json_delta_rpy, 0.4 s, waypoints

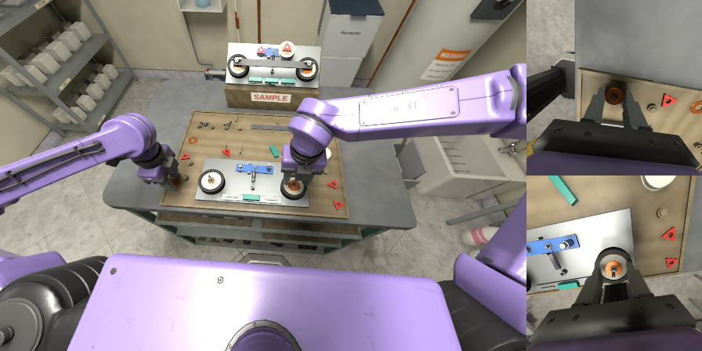R 361 -68 89, 0 0 -100, 0 -100 0, 43. L 356 295 38, 0 0 -100, 100 0 0, 33. Base. Head 4 61. Camera 116 6 545, 48 3 -88, 7 -100 0

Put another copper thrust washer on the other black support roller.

{"right": {"position": {"x": 78.1, "y": -55.4, "z": 5.3}, "rotation": {"roll": 0.0, "pitch": 0.3, "yaw": -8.9}, "grip": 0.74}, "left": {"position": {"x": 1.6, "y": -80.6, "z": 69.8}, "rotation": {"roll": 0.1, "pitch": 0.1, "yaw": 0.0}, "grip": 0.32}}
